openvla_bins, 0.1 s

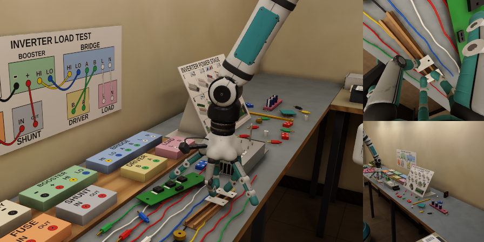R 92 168 1050, -5 95 31, 53 -24 81, 34, tips 0 -25 146, 112 -37 129, 15 20 147, -15 20 147, -113 -37 129. Base. Camera 523, 5 -95 -30

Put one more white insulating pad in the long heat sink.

129 133 130 128 128 128 55 128 128 128 128 128 128 128 128 128 128 128 128 128 128 128 128 128 128
